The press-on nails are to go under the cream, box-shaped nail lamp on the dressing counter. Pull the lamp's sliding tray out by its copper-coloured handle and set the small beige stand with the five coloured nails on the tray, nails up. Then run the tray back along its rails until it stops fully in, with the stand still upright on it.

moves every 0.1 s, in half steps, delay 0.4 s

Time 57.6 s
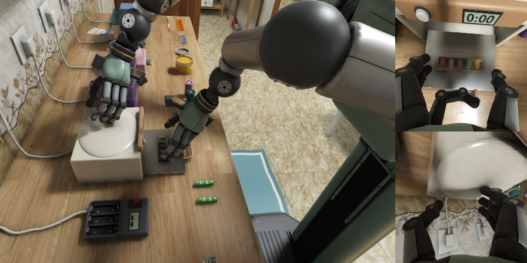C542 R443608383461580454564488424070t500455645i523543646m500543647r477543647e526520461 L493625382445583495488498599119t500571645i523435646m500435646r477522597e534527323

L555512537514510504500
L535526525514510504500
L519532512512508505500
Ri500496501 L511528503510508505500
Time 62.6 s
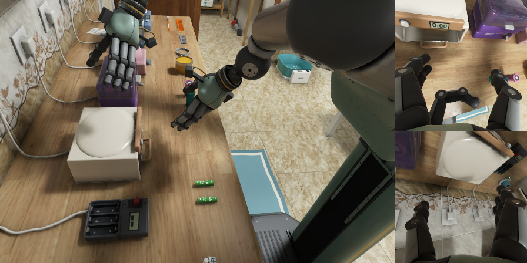C542 R449582390460580456564490424126t500425645i523574647m500574647r477574647e537507469 L500606394439576522505476597118t500570645i523435646m500434646r477522597e536516314

hold
hold
hold
hold
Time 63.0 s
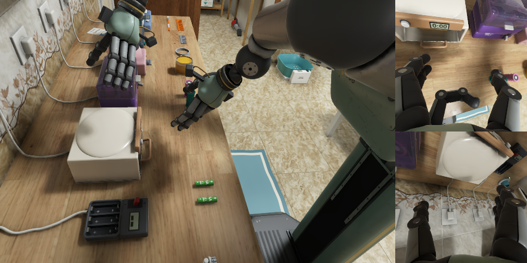C542 R449582390460580456564490424126t500424645i523574647m500574647r477574647e537507469 L500606394439576522505476597118t500570645i523435646m500434647r477522597e536516314

hold
hold
hold
hold
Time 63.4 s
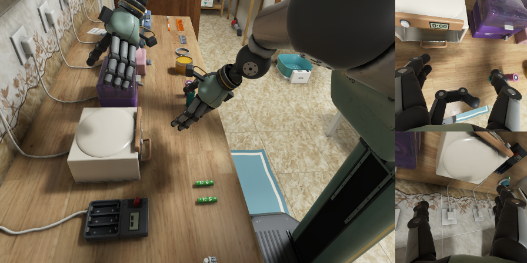C542 R449582390460580456564490424126t500424645i523574647m500574647r477574647e537507469 L500606394439576522505476597118t500570645i523435646m500434647r477522597e536516314

hold
hold
hold
hold
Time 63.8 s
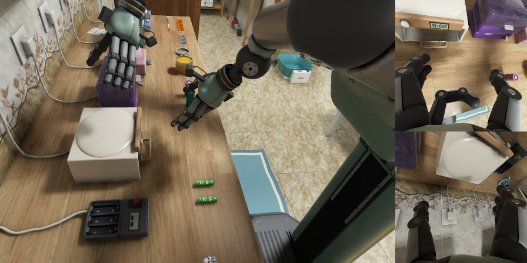C542 R449582390460580456564490424126t500424645i523574647m500574647r477574647e537507469 L500606394439576522505476597118t500570645i523435646m500434647r477522597e536516314

done
